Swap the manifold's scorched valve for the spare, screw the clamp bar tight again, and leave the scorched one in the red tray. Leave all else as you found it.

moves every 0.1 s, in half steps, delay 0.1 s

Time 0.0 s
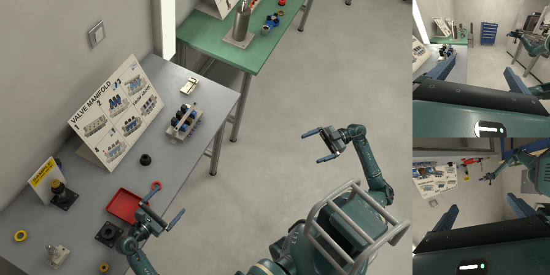C557 R625809444407507463537502407110e709850413 L491805384561507579578514438110e503839294

hold
R500498500 L500498500
R500490500e500490500 L500490500e500490500
R500480500e500478500 L500480500e500478500
R500470500e500468498 L500470500e500468500
R500462500e500462500 L500462500e500462500
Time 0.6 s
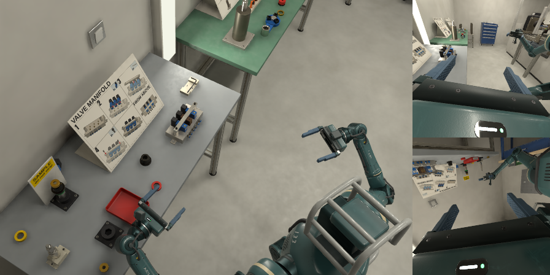C557 R625806444407507463538502407110e709845413 L491801384561507579577514438110e503835294

R500454500e500456502 L500454500e498456500
R500448500e500454504 L500448500e498454502
R500450500e500454504 L500450500e498454502
R500456500e500458500 L500456500e500458500
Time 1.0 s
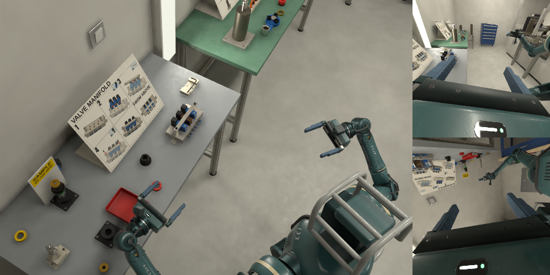C557 R625795444407507463538502407110e709835414 L491791384561507579577514438110e502825294

R500458500e500458500 L500458500e500458500
R500460500e500460498 L500460500e500458498
R500460500e500460500 L500460500e500460498
R500462500e500462500 L500462500e500462500
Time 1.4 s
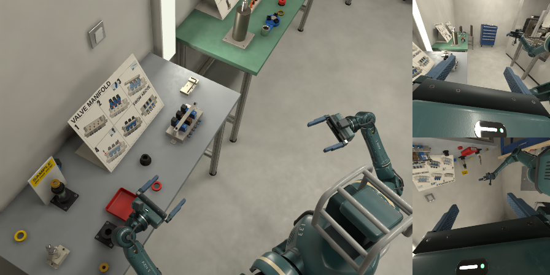C557 R625786444407507463538502407110e709826414 L491782384561507579577514438110e502815294

R500462500e500462498 L500462500e500462500
R500460500e500460498 L500460500e500460500
R500458500e500458500 L500458500e500460500
R500462500e500460500 L500460500e500462500
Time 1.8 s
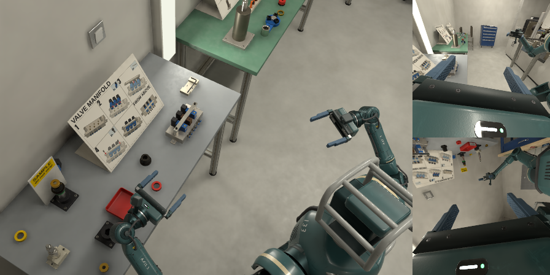C557 R625777444407507463538502407110e709817414 L491773384561507579578514438110e502807294

R500462500e500462500 L500460500e500462500
R500464500e500462498 L500464500e500462500
R500460500e500460500 L500460500e500460500
R500460500e500460500 L500460500e500460500
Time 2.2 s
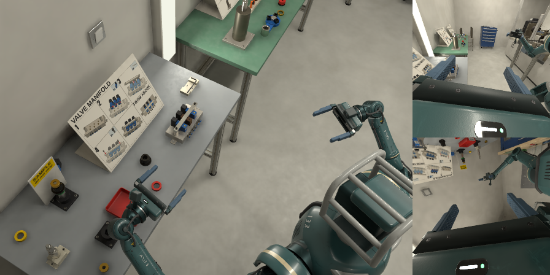C557 R625770444407507463538502407110e709811414 L491765384561507579577514438110e502800294

R500460500e500460500 L500460500e500460500
R500460500e500460500 L500462500e500460500
R500460500e500462500 L500462500e500462500
R500462500e500462500 L500462500e500462500
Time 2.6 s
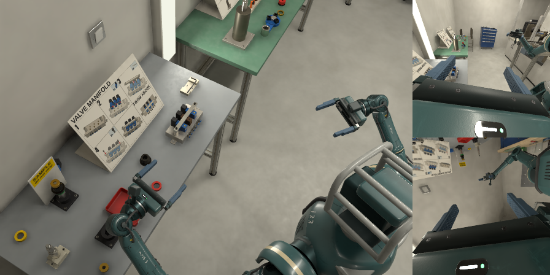C557 R625761444407507463538502407110e709802414 L491756384561507579577514438110e502791294

R500466500e500464496 L500466500e502464498
R500474500e498468492 L500474500e504468498
R500486500e498480494 L500486500e504480498
hold
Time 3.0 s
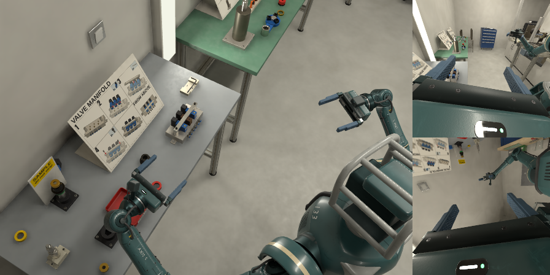C557 R625753443407507463537502407110e709793413 L491749384561507579578514438110e503783294

hold
L500498500
hold
hold
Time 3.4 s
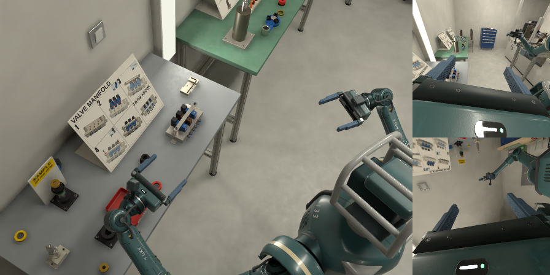C557 R625753444407507463538502407110e709793413 L491749384561507579578514438110e503783294

hold
B504497503
B511493506
B519488510
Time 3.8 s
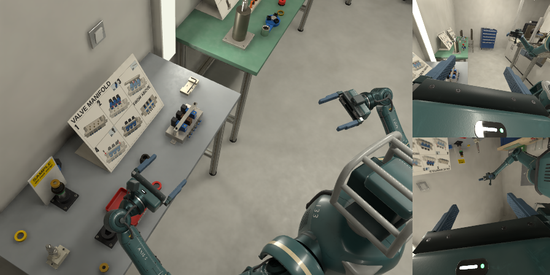C557 R624753445408507462538502408110e708793416 L491748384561506579578514439110e503783295

B525485514
B531481518
B537477521
B542474524
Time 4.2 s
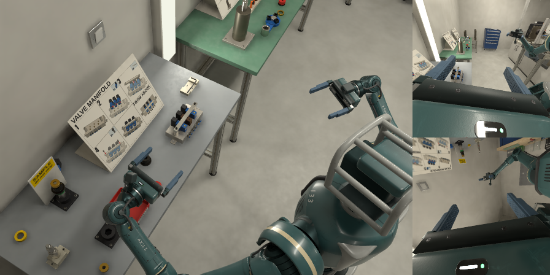C557 R617753458410507458542502409110e704793429 L487748392557506582581514443110e503783301

B546472527
B550470529
B554467531
B557466532
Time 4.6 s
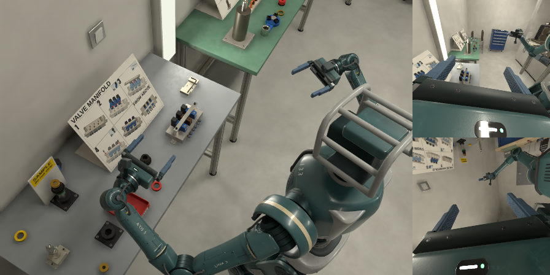C557 R602753485414507449551502414110e689793468 L478748406549507587586514451110e503783320

B559465533
B559465534
B559465534
B558465534
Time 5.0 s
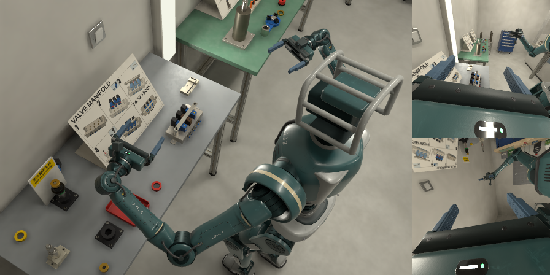C557 R584753509419507442559502419110e676793495 L469748420541507591590514459110e502783333

B557465533
B555467531
B552469529
B547472527
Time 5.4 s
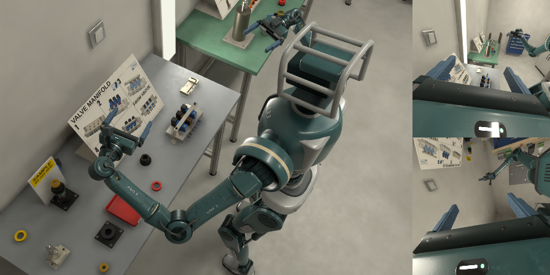C557 R561753536426507433567502426110e650793536 L456748434531507595594514469110e497783354

B543474525
B538477522
B532480519
B526484515
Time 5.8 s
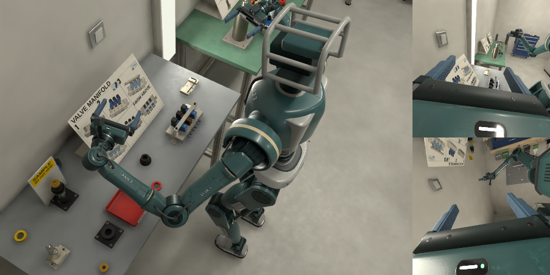C557 R544753551431507428572502431110e634793557 L446749443524507597596514475110e494783365

B520487511
B513492507
B506496504
hold
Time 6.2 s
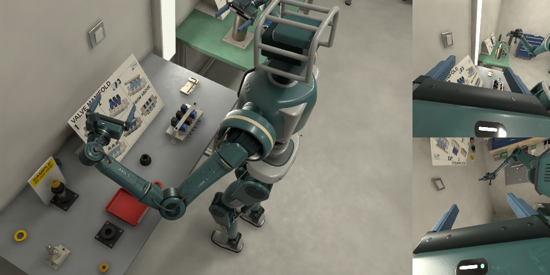C557 R538753557432507427574502432110e628793564 L443748446522507597596514477110e492783369

hold
hold
hold
hold
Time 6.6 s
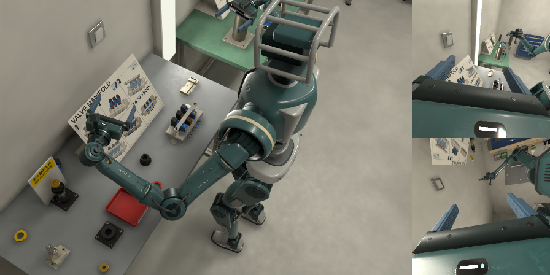C557 R538753556432507427574502432110e627793565 L443748445522507597596514478110e492783369

hold
R494552506498514470460 L520528537490502503460
R487606515494530442460 L541558574480504505460
R487626519492538434460 L549568587476504505460
R487624519492542436460 L547568585476504503460
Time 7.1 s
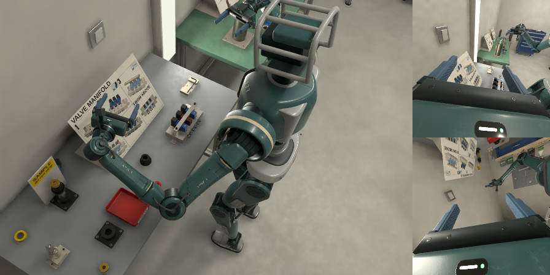C557 R537768558427525436561481423096e636790562 L449756455523516596596514474094e493785371

R487622519492546440460 L545568585478504505460
R489622519493550444460 L545568585478504505460
R491622521493556446460 L547568585476504505460
R493620520493560450460 L547566583476504505460
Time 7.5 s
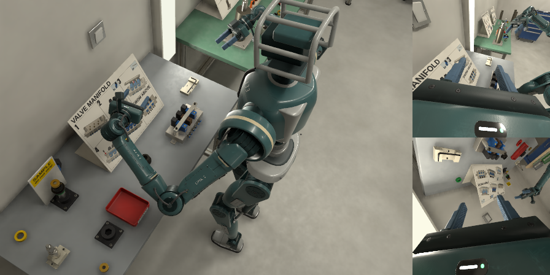C557 R534796562427556461516458411060e644783562 L459771474526533591594512469058e491787377

R493620520493562456500 L547566583476504505466
R493620522496566460500e485500515 L547568585476504505500
R495618524498568464500e466538500 L547568583476504505500
R495608522500566470500 L545566583476504505500
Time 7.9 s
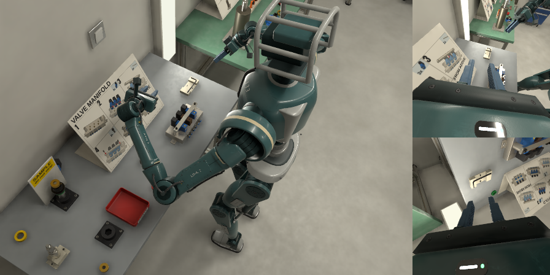C557 R533822567437578492460459418025e641783564 L469786493527550582593510464022e487789389

R497564512501542484500 L545566583478504505500e491514581
R498520504502516494500 L547566581478504505500e497514584
L547566581476504505500
L545564581476504505500
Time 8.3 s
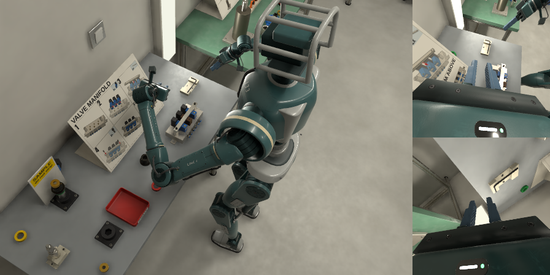C557 R532834569446584507436465431025e637790562 L478799509528563573591507459020e486791403

L545566581476504505500
L545564579478504505500
L543558574480504505500
L538550564482502505500
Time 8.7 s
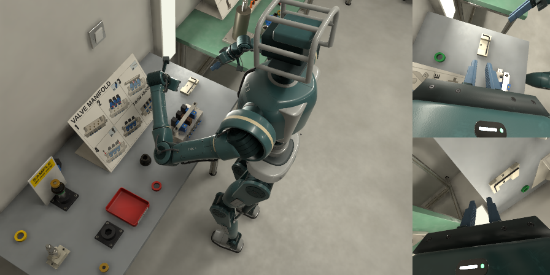C557 R532834569446584507436465431025e637790562 L489815530528577558589502455020e487790428

L525534545488500503500
L513520523494500502500
L504508508
hold
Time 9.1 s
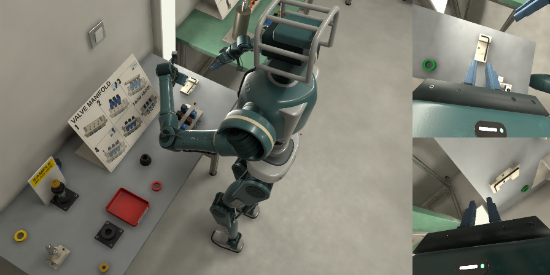C557 R532834569446584507436465431025e637790562 L494822538526582551589500454020e490789436

L500498500500500500500
hold
L500500500
hold
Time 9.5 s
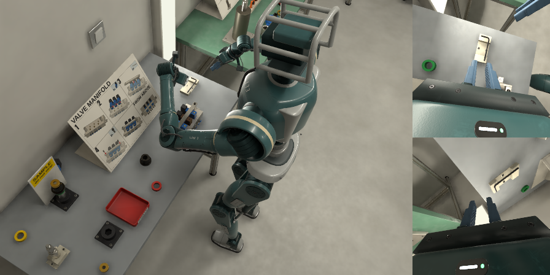C557 R532834569446584507436465431025e637790562 L494822538526582551589500454020e490789436

hold
L521538523500502500500
L545576545500504500500
L557592555498504500500
L553588551
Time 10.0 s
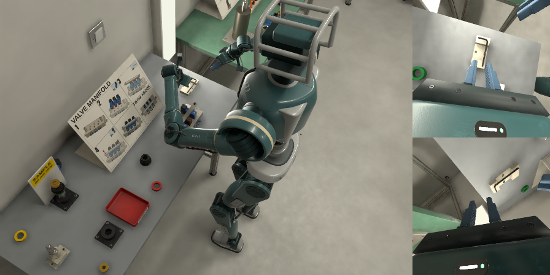C557 R532834569446584507436465431025e637790562 L500832545527582550588500452020e494791441

L536572536500502500500
L519554521
L511540513
L507534510502500502480
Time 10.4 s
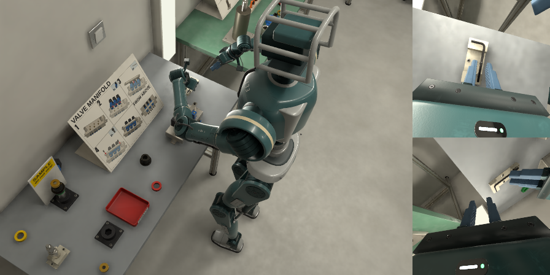C557 R532834569446584507436465431025e637790562 L507847552528582550587500451020e504793451

L504522504
L502508500500500500500
hold
hold
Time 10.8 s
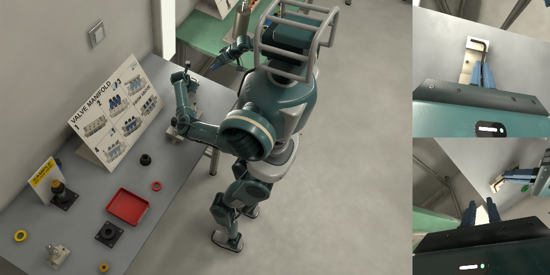C557 R532834569446584507436465431025e637790562 L507850553528582550587500451005e505793452

hold
L498474500
L498448498500498498500e485496489
L499432484500492492500e476504471
L502432462499484482500e471514448
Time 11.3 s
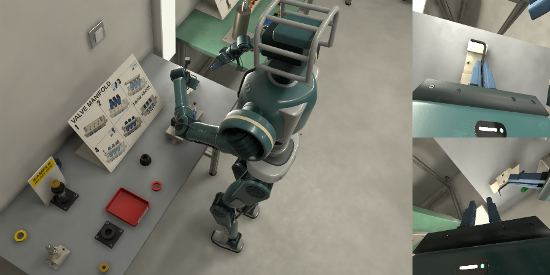C557 R532834569446584507436465431025e637790562 L507841551528581551589498454005e502793449

L500432436500474470500
R498496492498502500500 L499432418500464460500
R483480457490506501500 L498434408497462456500
R467460420482512503500 L500434406495464452500
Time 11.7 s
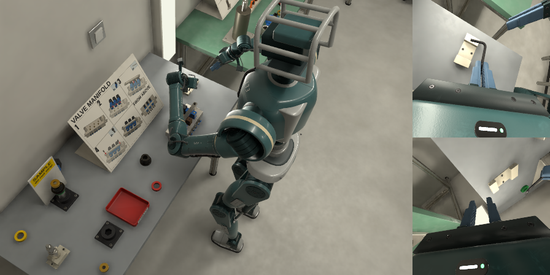C557 R531832565446584505435463434025e635792561 L507826535535573559594474476005e496800429

R458450404478514501500 L500436404495466450500
R458450402478514501500 L500440402493466450500
R460450402478514501500 L498450400493468448500e516520401
R460452400478516499500 L498456396493470448500e524516398
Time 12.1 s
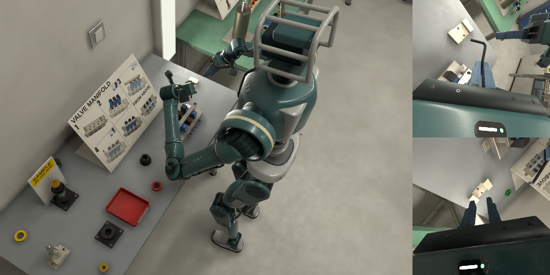C557 R523823546445584499430453446025e625800558 L507814516543562565583445498005e496803412

R456452403478514499500 L499462392491472448500
R452452405476514499500e390536469 L500468398489476451500
R454452403476514499500e389512491 L500480438494486468500
R460452402478514499500e393486513 L499494480
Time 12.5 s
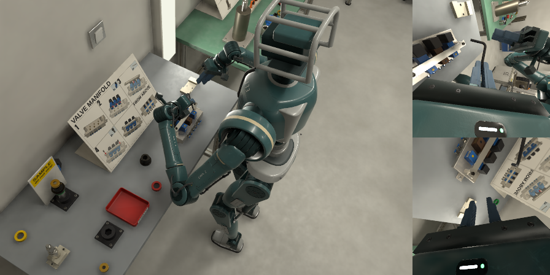C557 R512810521445583490424445466025e597811552 L507806493550549571556419517005e503805387

R467456412478512497500e399474518 L500500500500500496500
R473462422480510497500e411470514
R483472445486508499500e438476508
R490484471492504498500e466486504
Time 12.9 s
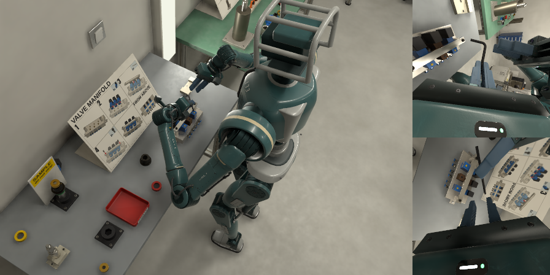C557 R507803506445582484421443479025e581806554 L507806493551549571555418517005e503805387

R495494488e488494501
Re498498500
hold
hold
hold
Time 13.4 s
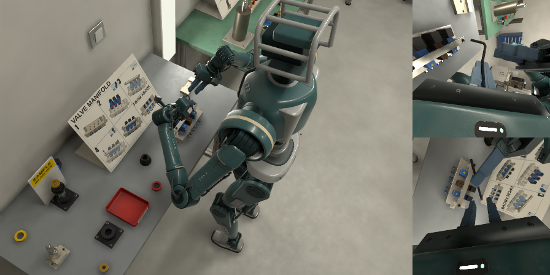C557 R506801503445582483420443481025e576804554 L507806493551549571555418517005e503805387

R488516499498500502500
R478532497496500502500
R476534497
R480528495498500500500
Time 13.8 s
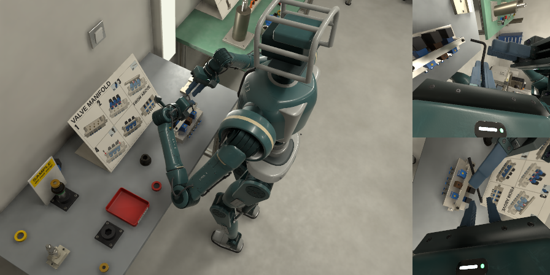C557 R503806503445581481421442482025e578805554 L507806493551549571555418517005e503805387

R482526493
R484524493500500500475
R490514497
hold
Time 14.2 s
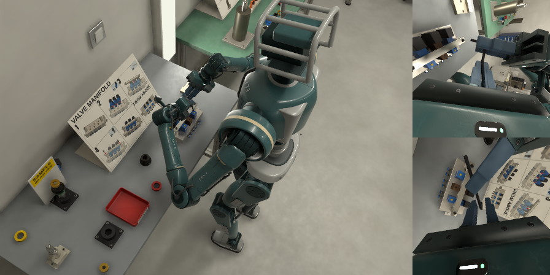C557 R499811502445581481421442482014e579807552 L507806493551549571555418517005e503805387

hold
hold
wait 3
L500500500500500500515
hold
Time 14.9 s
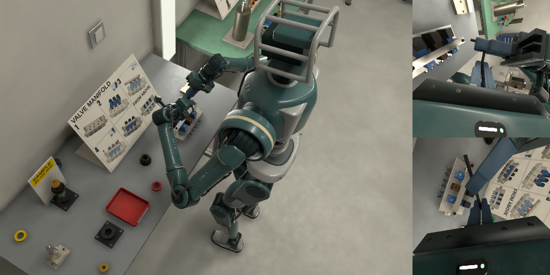C557 R499811502445581481421442482004e579807552 L507806493550549571555418517006e503805387

hold
hold
hold
hold
L485490481
